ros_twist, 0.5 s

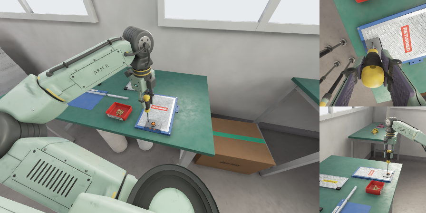R 557 158 189, 1 0 -100, 95 -32 1, 31. Base. Head 13 47. Camera 233 18 531, 67 16 -73, 23 -97 0

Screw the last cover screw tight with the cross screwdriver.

twist: {linear: {x: -0.004, y: 0.006, z: 0.000}, angular: {x: 0.01, y: 0.00, z: -1.90}}
gripper: {position: 0.022}
cmd_vel: {linear: {x: 0.000, y: 0.000}, angular: {z: 0.000}}
head: {pan: 0.00, tilt: 0.00}
